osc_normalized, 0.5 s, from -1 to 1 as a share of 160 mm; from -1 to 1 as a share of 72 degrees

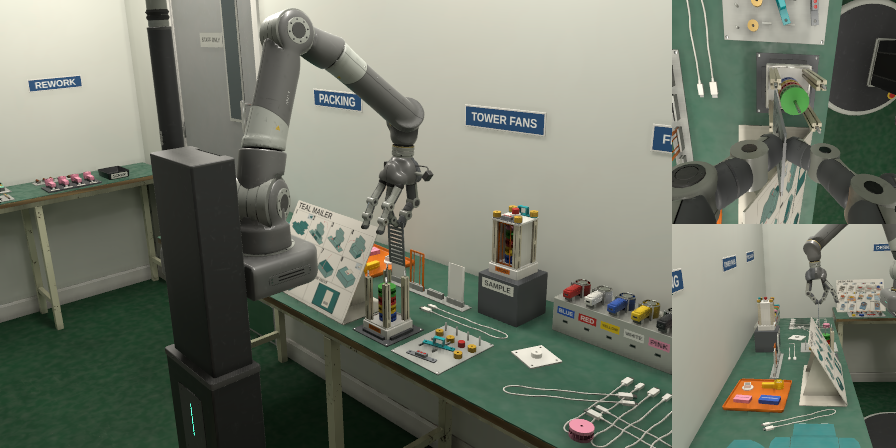R 499 6 325, -9 1 -100, -100 0 9, 0, tips 0 -12 176, 30 95 176, 0 9 178, -30 94 176. Base. Camera -709 -1259 881, 59 75 -31, 78 -63 -4

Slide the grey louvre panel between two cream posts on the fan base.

[-0.005, -0.004, -0.134, 0.023, 0.011, 0.001, 1.00, 0.000, 0.000, 0.000, 0.000, 0.000, 0.000, 0.000, 0.000, 0.000, 0.000, 0.000, 0.000, 0.000, 0.000, 0.000]
